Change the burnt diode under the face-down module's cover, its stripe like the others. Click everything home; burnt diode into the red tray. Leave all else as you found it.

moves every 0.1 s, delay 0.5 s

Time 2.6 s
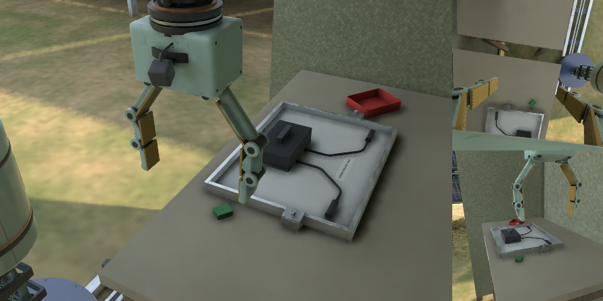C534 R489603384500600500412500548159e411441426

R528514562502500499460
R529514562
R529514561
R529515561
R528515562
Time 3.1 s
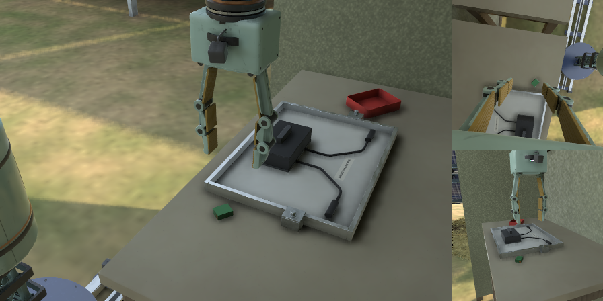C534 R504610416499600498412500548087e424444441

R529516562
R528517560
R526521555
R522526546
R514527528
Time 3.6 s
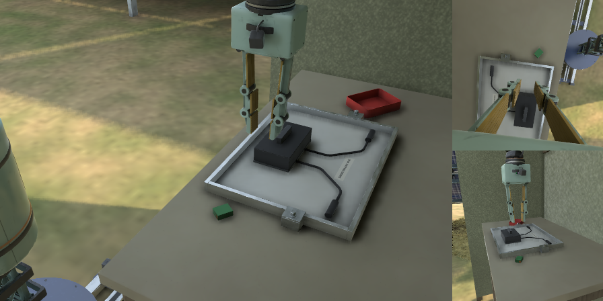C534 R521618452498600498412500548040e437452458

R506523511
R501514502
R500507500
R500502499
hold
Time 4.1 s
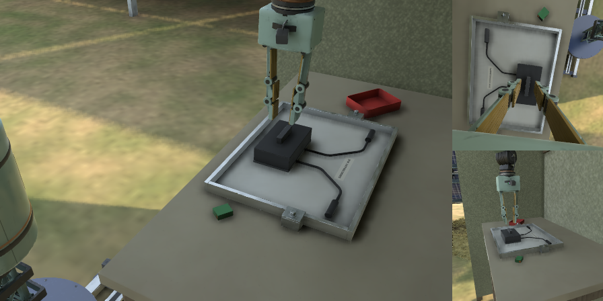C534 R534627480498600498412499548040e451464475

hold
hold
hold
hold
R500500499
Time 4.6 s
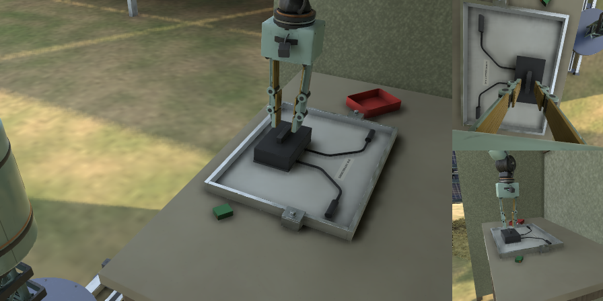C534 R537636486500600500412500548040e455467476

hold
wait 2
R499509499
R498517498
R499517498
R499510498
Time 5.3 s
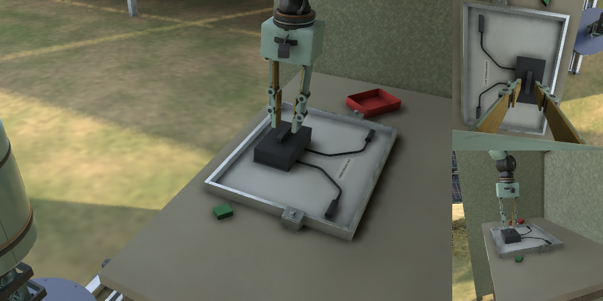C534 R537636485500600500412500548040e454467476

R498505499
hold
hold
R501500500500500500460
hold
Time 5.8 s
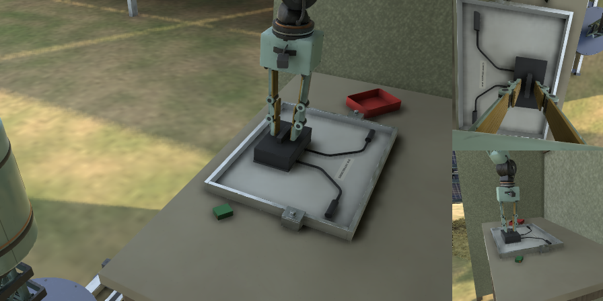C534 R536642485500600500412500548040e457470476

R500500500
hold
hold
hold
hold
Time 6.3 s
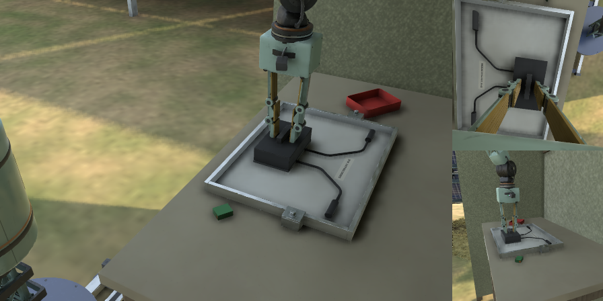C534 R536643485500600500412500548038e458470476

hold
R501492500
R501484500
R501475500
R501476502
R505477513
R511475527
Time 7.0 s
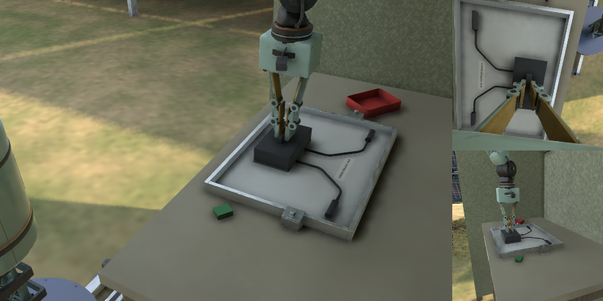C534 R536643485500600500412500548013e458470476

R519481542
R524489553
R526497559
R526500560
R526501560
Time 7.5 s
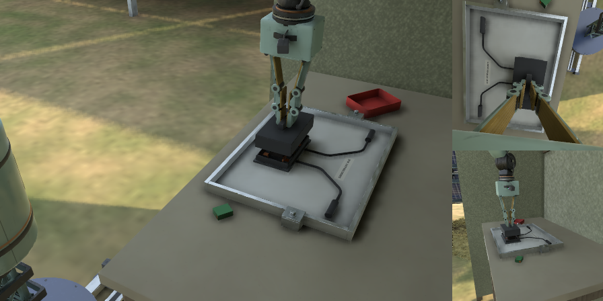C534 R536633485500600500412500548013e452465476

R526501560
R526501560
R527502560
R526507560
R525513557
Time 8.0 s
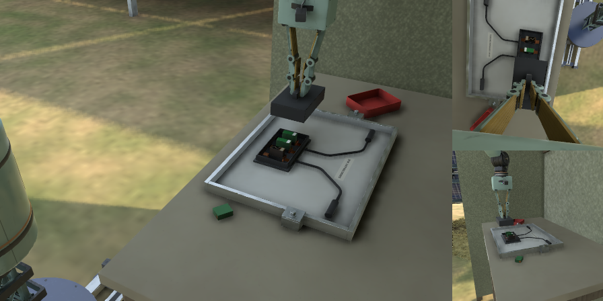C534 R549626514498600499412499548013e457473492

R521525548
R516534536
R510538520
R504534507
R501524501
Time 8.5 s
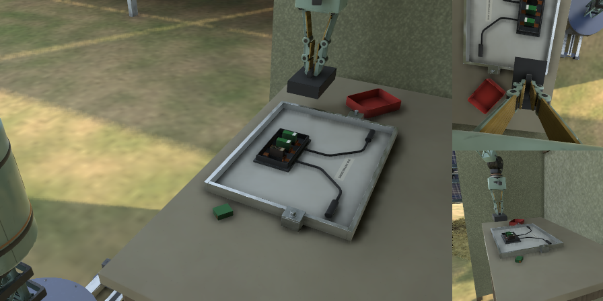C534 R563627546498600499412499548013e466490510

R499514499
hold
R500501500
hold
hold
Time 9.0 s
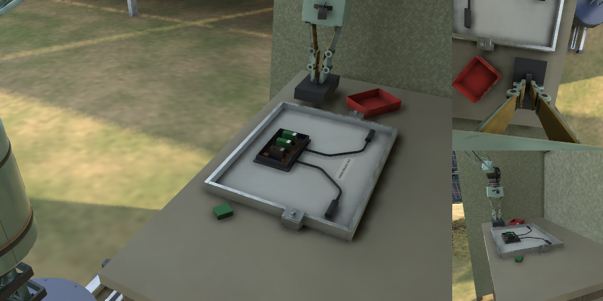C534 R570641562498600499412499548013e473508520

R500500500
hold
hold
hold
R500500500500500500523
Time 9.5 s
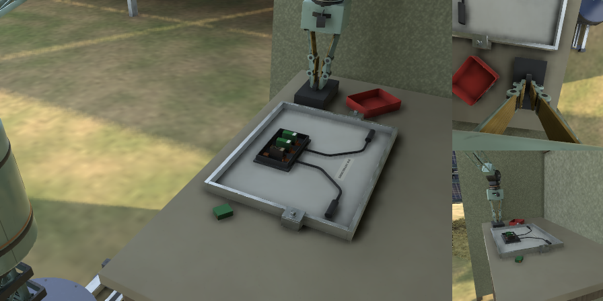C534 R570646562500600500412500548013e473509520

hold
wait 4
R500499500
R500490500
R499478498500500500512
R494469487
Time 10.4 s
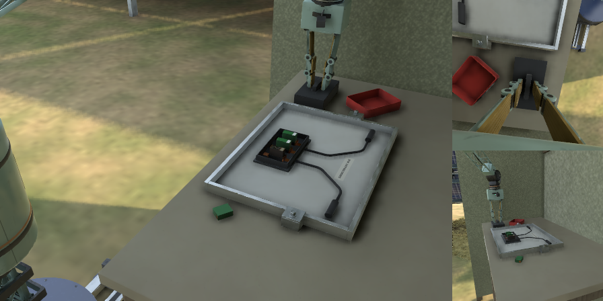C534 R570646562500600500412500548036e473508520

R488468473
R481475457
R475485444
R472494437
R471497436
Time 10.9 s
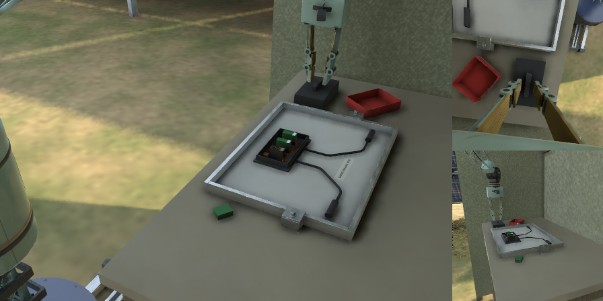C534 R570641562500600500412500548036e472506519

R471499436
R471500436
R472500436
R472500436
R472502436
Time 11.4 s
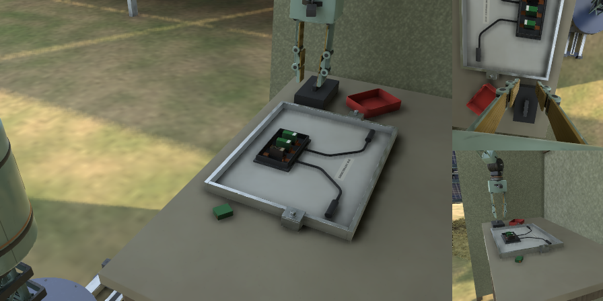C534 R557630534501600501412501548048e463484504

R472505437
R475515443
R479525452
R487534469
R494537487
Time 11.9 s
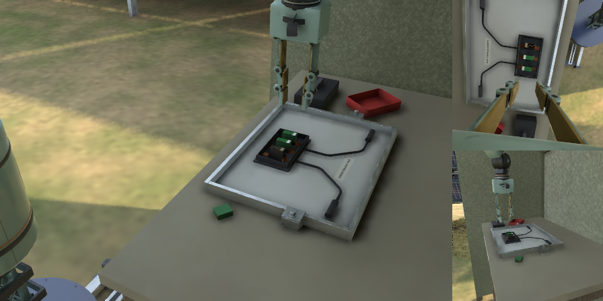C534 R543630504501600502412500548048e454469485

R499529498
R500518500
R500506500
hold
hold
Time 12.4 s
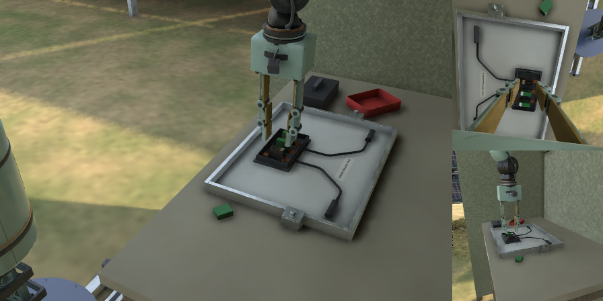C534 R531642476500600502412500548048e454466470

R500500500
hold
hold
R500501500
hold
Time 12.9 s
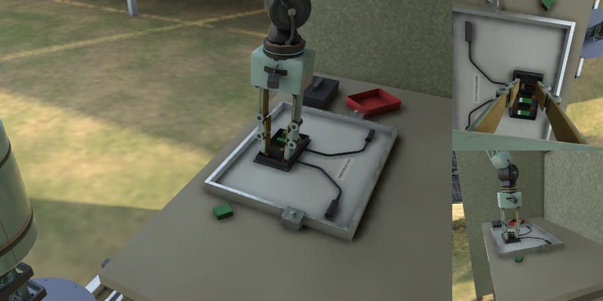C534 R531649476500600500412500548048e459471471

hold
hold
R501500500500500500460
R501500500500500500460
R500500500500500500460
R499500500500500500461
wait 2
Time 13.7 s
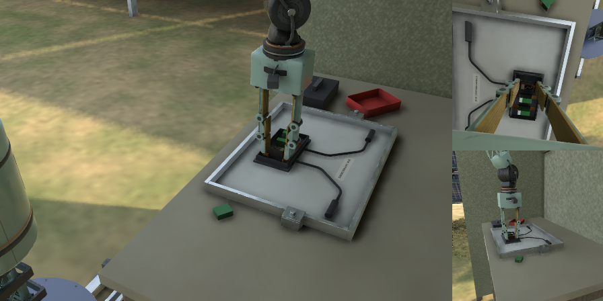C534 R531649476500600500412500548048e459471471

R500500500
hold
hold
R500492500
R500483501
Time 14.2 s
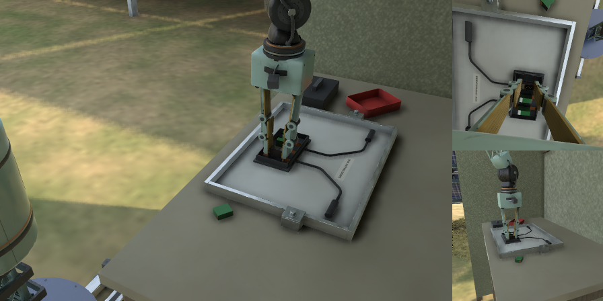C534 R531649476500600500412500548035e459471471

R502474503
R508474507
R523475519500500500500
R537479532
R546489541500500499500
R550496544
R551499545501500497500
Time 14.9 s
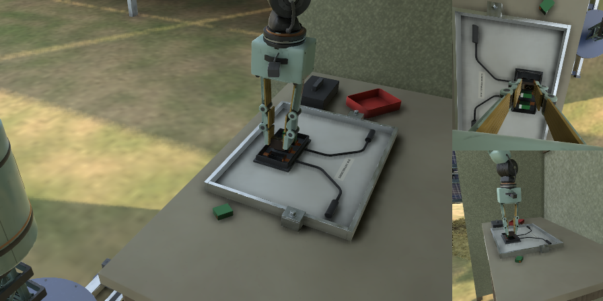C534 R531643477500600500412500548035e455468471

R552501545502500496500
R552502546
R553502546502500496500
R552502546502500496500
R551502545
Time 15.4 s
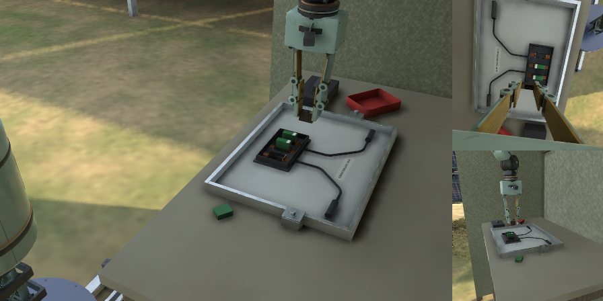C534 R550633493499600499412500548035e460474480

R550503544502500495500
R547504541
R541504536
R536507531502500496500
R532512527
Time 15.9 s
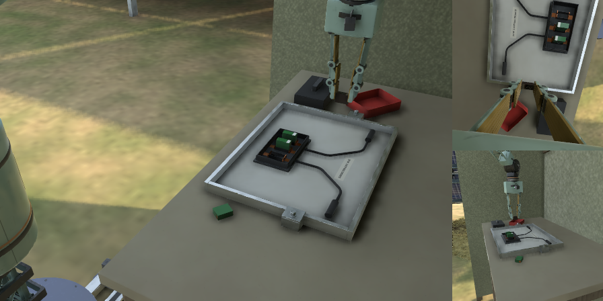C534 R581633520501600500412501548035e474495493

R527517523
R521521518
R512518510
R505512504
hold
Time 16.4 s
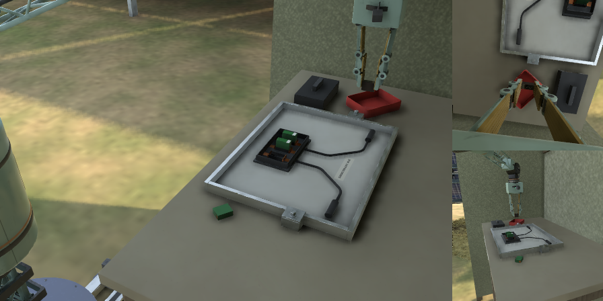C534 R601634538504600501413503548035e487525505

R501502500
hold
hold
R499511499
R498521499
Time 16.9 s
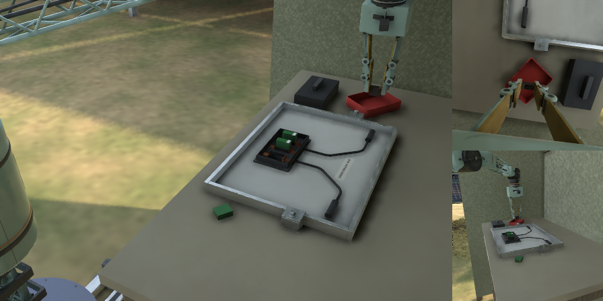C534 R609642545506600502413504548035e492547509

R499523500500500499500
R499514500500500499510
R500505500
hold
R500500500
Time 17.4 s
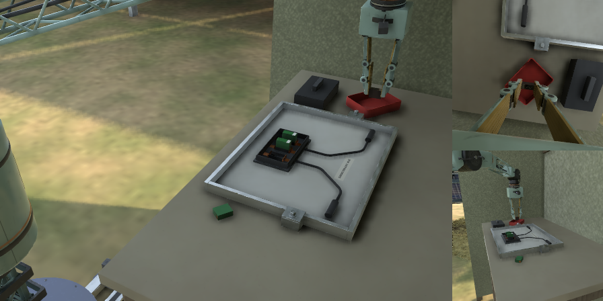C534 R609645545506600502413504548035e492546509

hold
hold
R500487500
R499472499
R492457492499498501500
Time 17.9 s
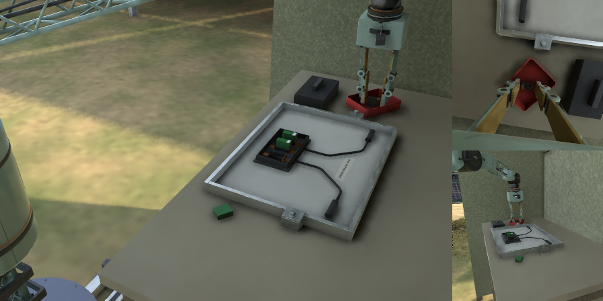C534 R609651545507600502413505548045e492547509

R485454484498496502500
R476462475497494502500
R469476469496493503500
R464487464495491504500
R460493458494490504500
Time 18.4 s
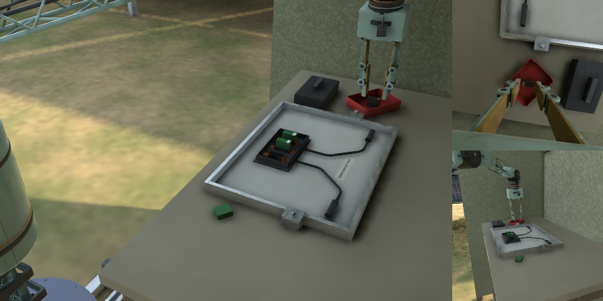C534 R609643545507600502412505548045e491543509

R455497454493489504500
R453499451492488504500
R452499450491488504500
R452499451491488504500
R452500451491488504500
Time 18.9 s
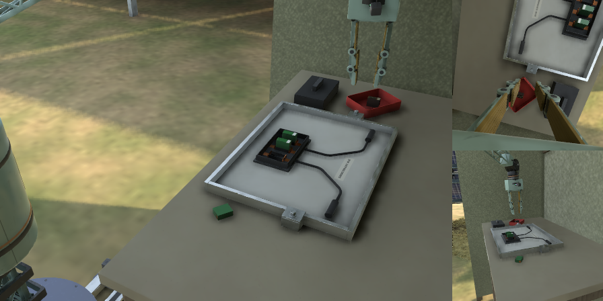C534 R593628529504600497407505535045e482513502

R452500450491488504500
R451500450491489504500
R451500450491489503500
R452501450491488503500
R451500450491488502500
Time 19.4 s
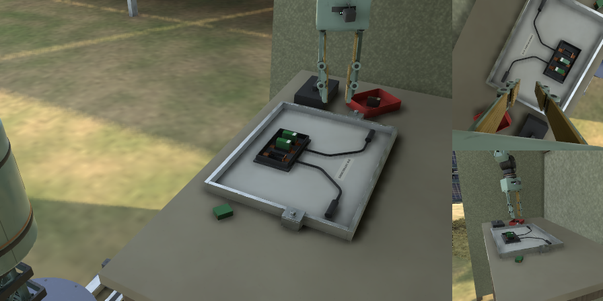C534 R568628503503599485401505513045e468486493

R452500451491489502500
R451500450490489501500
R451501449490489501500
R451501450491489501500
R454502452492490501500
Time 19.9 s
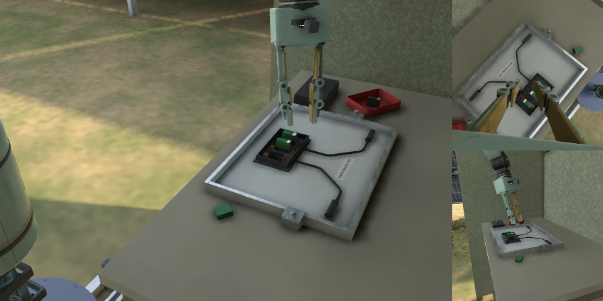C534 R541628476507596473401504489045e453467484

R461506459493491500500
R467510465493493500500
R472515470494494500500
R477525475495495500500
R482533481496496500500
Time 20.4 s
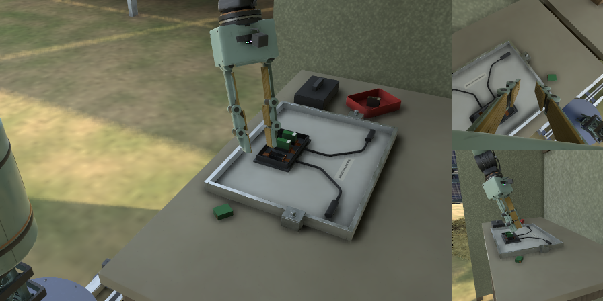C534 R514628449516591462406503467045e439453475

R490532490
R496524496498500501500
R499514499
R500508500
hold
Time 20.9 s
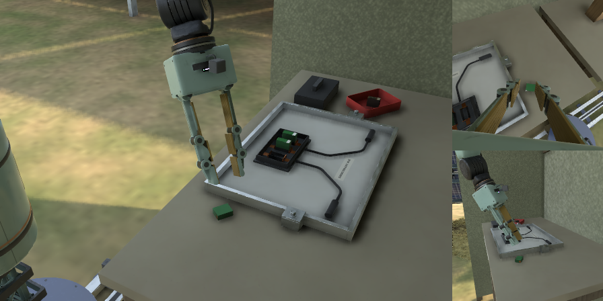C534 R498637432523587457411502454045e436451467

R500501500
hold
hold
R500509501500501500500
R500518501500502500500
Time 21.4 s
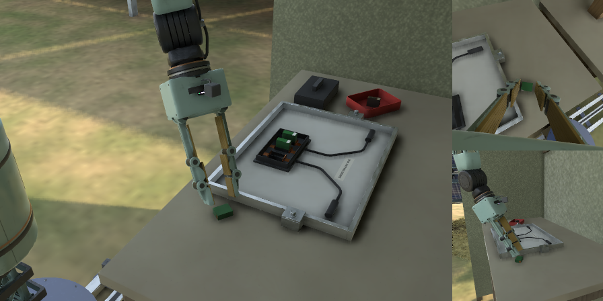C534 R496646430523586455411500454045e446459467

R501519501500502500500
R500511500
R500505500
hold
hold
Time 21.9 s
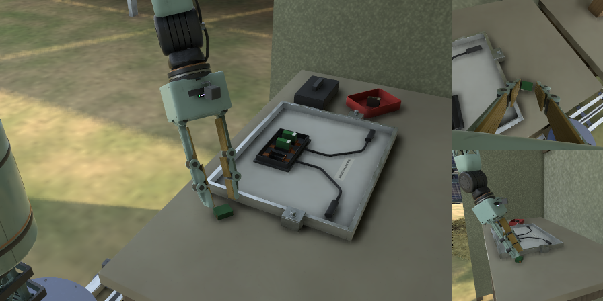C534 R496649431523587455411500455045e448460467

R499499500500500500460
R500500500500500500460
R500500500500500500460
R500500500500500500464
hold
hold
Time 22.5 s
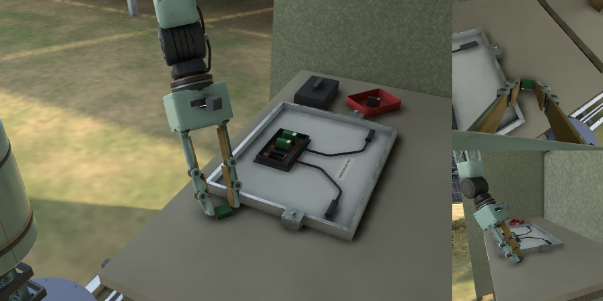C534 R496654431522586455410500456045e453465468

R501491499503502501500
R501483498505503503500
R500485497508504504500
R502492497509504504500
R503495497510504504500
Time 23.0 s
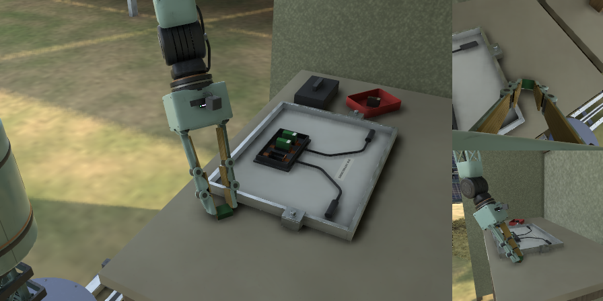C534 R496654431522586455410500456035e453465468

R503495498510504503500
R502497497509504503500
R502498496508504503500
R502499497509504503500
R502499497509504503500
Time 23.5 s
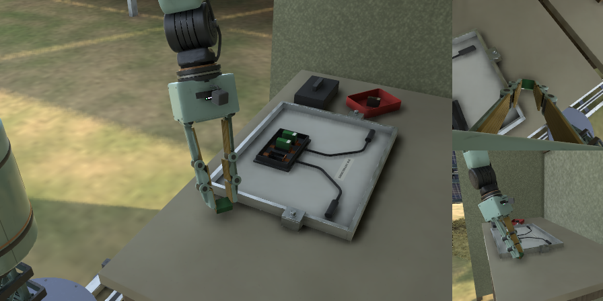C534 R497648429514592464408499462035e446459462

R501500497509504503500
R501500497510504503500
R501500496511504502500
R502500496511505502500
R502500496513506503500
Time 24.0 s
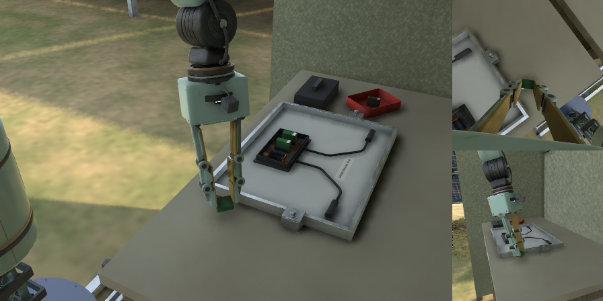C534 R498646428507597478405500469035e443457452

R502500496515506503500
R501500495516506502500
R501500494517507502500
R502501493521509502500
R502502492526511502500
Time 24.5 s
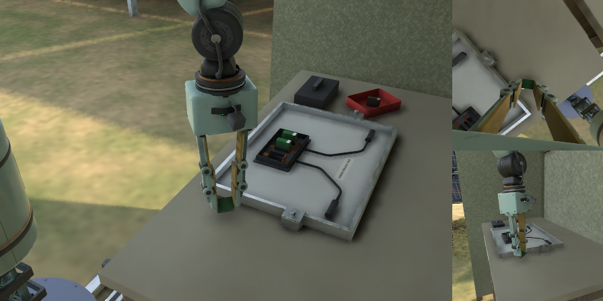C534 R499646426501600496403500477035e443458442

R501502491529512501500
R501503490532513500500
R501504490533514498500
R500506490534515496500
R499509492531514495500
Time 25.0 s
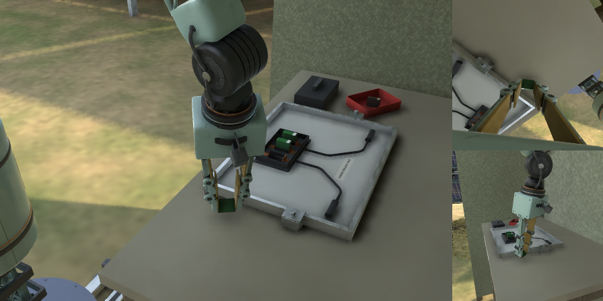C534 R500646423497596528400500491035e444463425

R499513493524511495500
R499515497517508496500
R498513500
R498510500502501500500
hold
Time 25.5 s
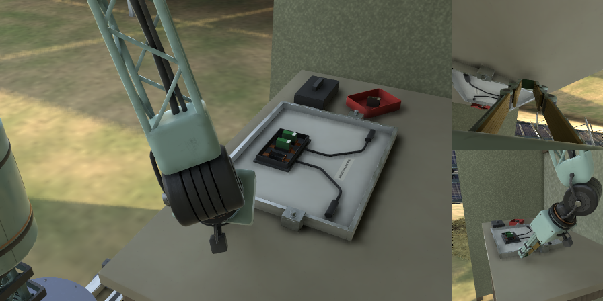C534 R501648418511567573401500516035e448483390

hold
R500500500500500500500
hold
hold
hold
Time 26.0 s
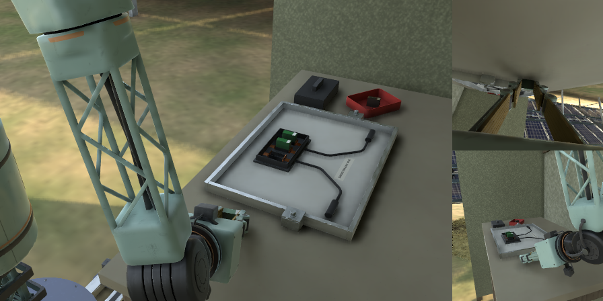C534 R501654416522550584403501525035e450502372

hold
R500500500500500500515
hold
hold
hold
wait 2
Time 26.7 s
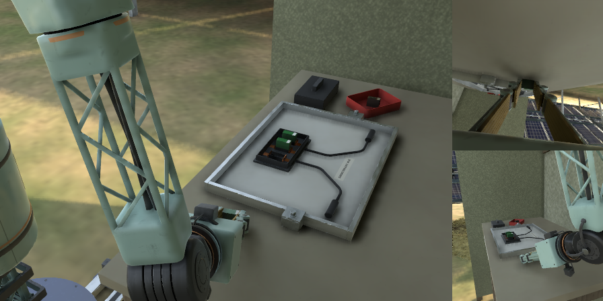C534 R501654416522550584403501525035e450502372

R500500501496500501500
R500499502490500503500
R500498504483500505500
R501497504476500507500
R501496506471499508500
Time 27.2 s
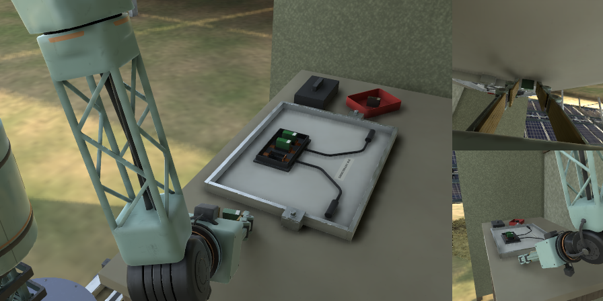C534 R501654416522550584403501525050e450502372

R501496506468499508500
R501496505468500508500
R502496505472500507500
R502497505476499506500
R502499504479499506500
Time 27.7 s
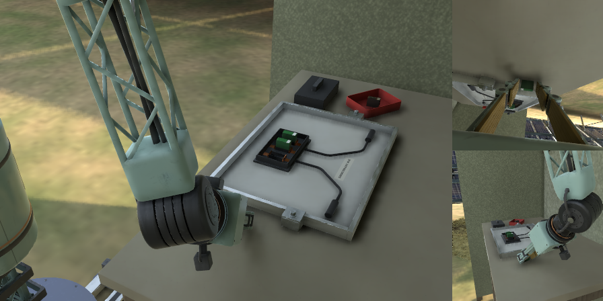C534 R501654418517572568403500525050e448488385

R502499504481500505500
R502500503483500505500
R502500503485500504500
R501500502488500503500
R501500501492500502500
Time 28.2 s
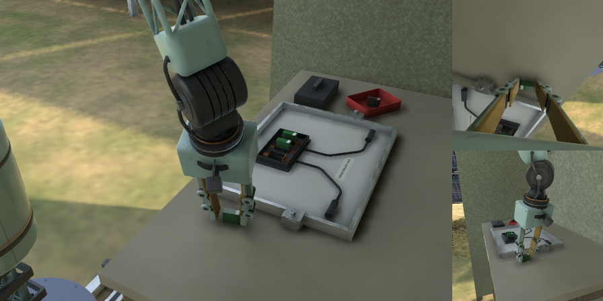C534 R501652420508595530403500525050e445467416

hold
hold
hold
R500500501500500500460
R500500501500500500460
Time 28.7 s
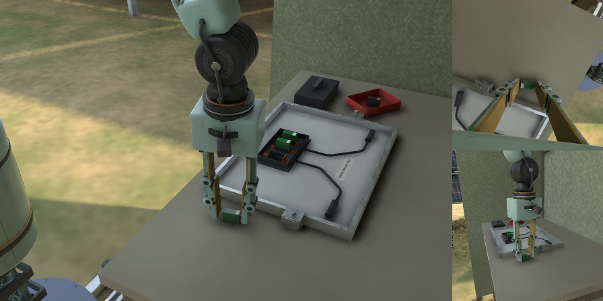C534 R502652422501600502403500525050e447463434

R500500500500500500460
R500500500500500500460
R500500500500500500463
hold
hold
hold
